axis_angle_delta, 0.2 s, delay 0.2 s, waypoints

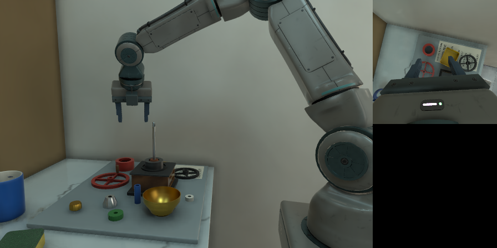R 608 -209 202, 21 -46 -86, -91 -41 0, 68. Camera 257 504 316, 24 -96 -17, -97 -25 1

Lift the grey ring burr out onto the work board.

position: -8.4 6.5 2.9; rotation: 0.89 0.46 -0.07 0.4
